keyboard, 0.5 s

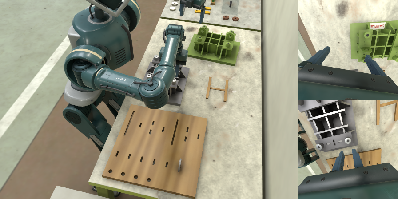R 103 864 1013, 1 100 2, 97 -1 -24, 26. L 227 856 1466, 0 100 1, 81 1 -58, 110. Base. Camera 1875, 0 71 70, 100 0 0

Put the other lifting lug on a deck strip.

R> d5 f9 s114
